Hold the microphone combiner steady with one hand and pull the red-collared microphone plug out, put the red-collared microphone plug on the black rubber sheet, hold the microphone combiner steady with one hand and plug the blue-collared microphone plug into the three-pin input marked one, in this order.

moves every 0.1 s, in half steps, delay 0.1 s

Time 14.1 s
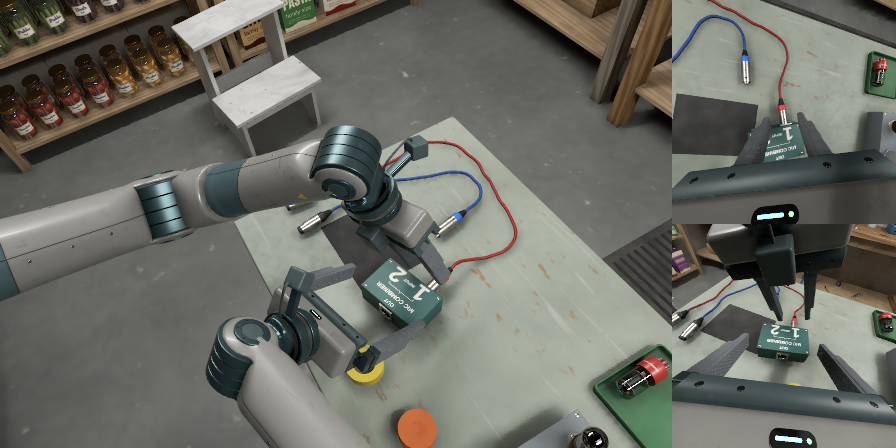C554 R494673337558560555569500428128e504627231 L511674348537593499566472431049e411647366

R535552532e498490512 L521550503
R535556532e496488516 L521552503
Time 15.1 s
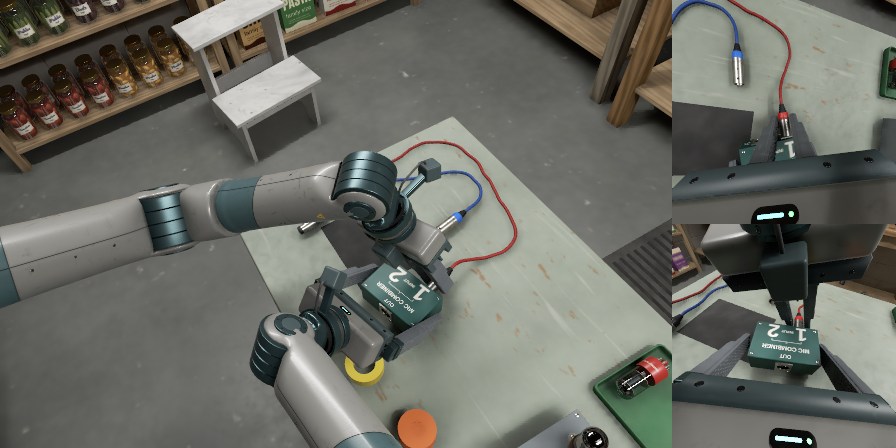C554 R502685343558560555569500428110e503625234 L515685348537593499567473431018e411650363

R496498500500500500490
R496498500500500500490
R496498500500500500490
hold
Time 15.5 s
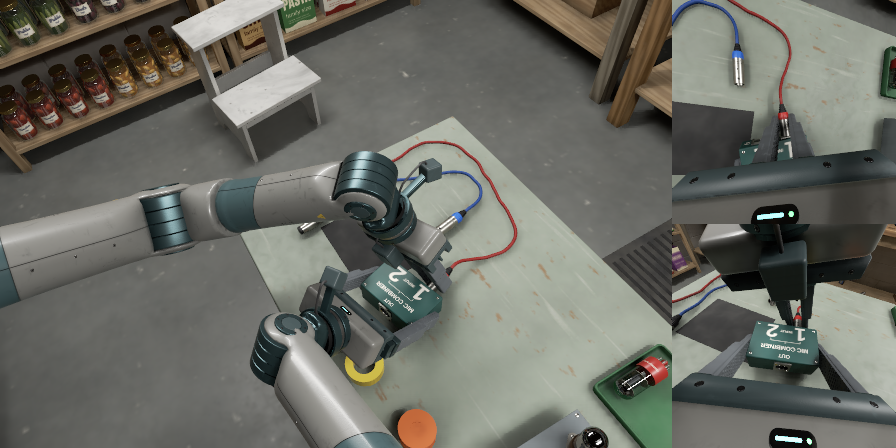C554 R502685343558560555569500428109e503625234 L515685348537593499566473430018e411650363

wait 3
L505496503
L511496508
L516496513
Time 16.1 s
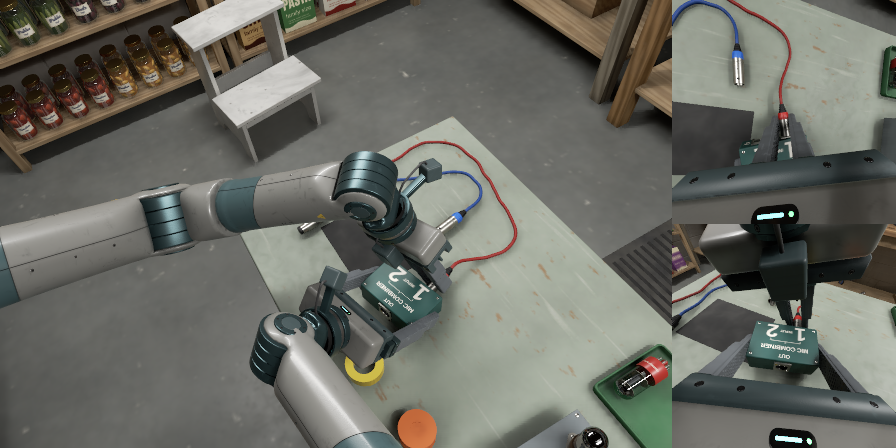C554 R502685343558560555569500427109e503625234 L515685348536593499566473430018e411650363

L518496517
R493498496 L522496519502498496500
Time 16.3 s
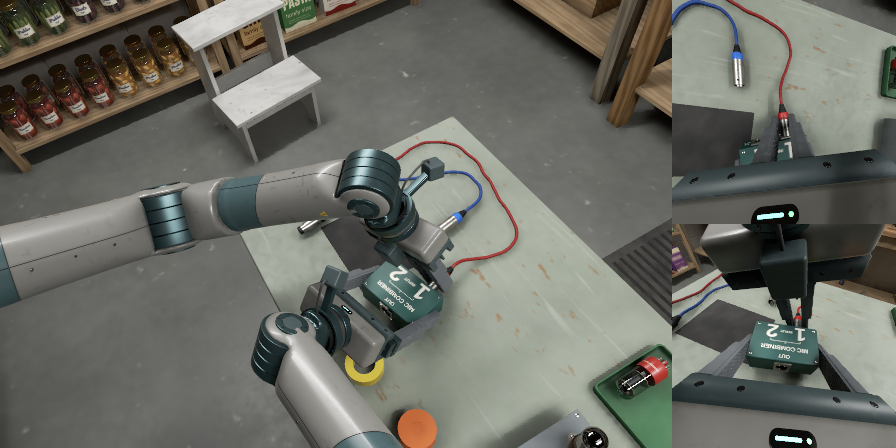C554 R502685344558560555569500428110e503625234 L516685349536593498566473430018e412650363

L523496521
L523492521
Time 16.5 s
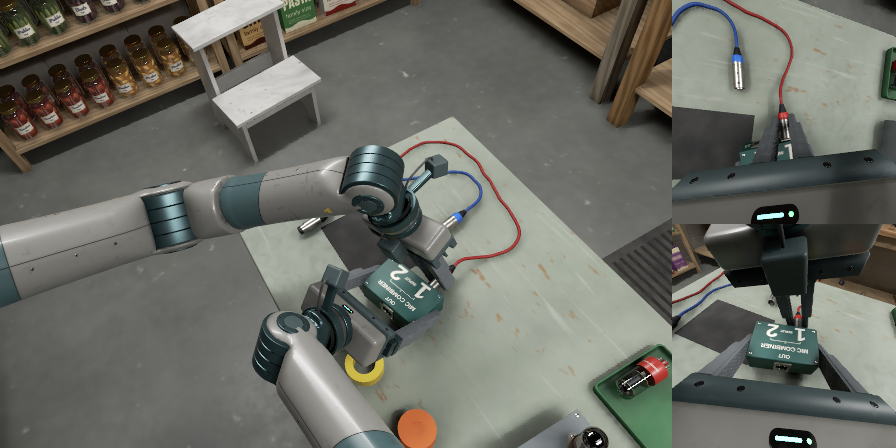C554 R502685344558560555569500428110e503625234 L517685350536593498566473430018e413649363

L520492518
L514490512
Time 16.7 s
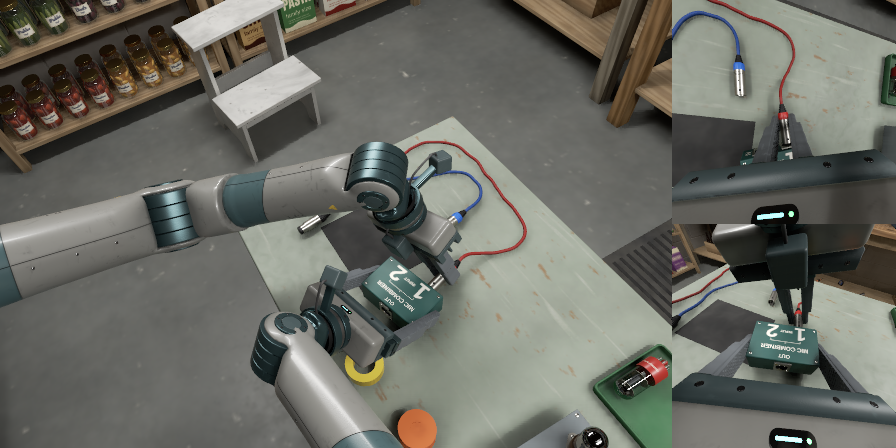C554 R502685344558559555569500428109e502625235 L519685352537593499566473430018e414648363

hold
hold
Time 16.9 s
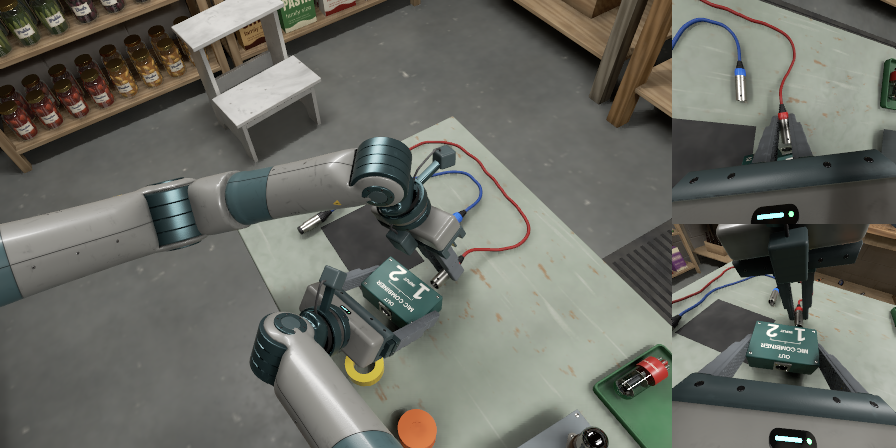C554 R502685344558560555569500428110e502625235 L521685353537593499566473430018e415647363

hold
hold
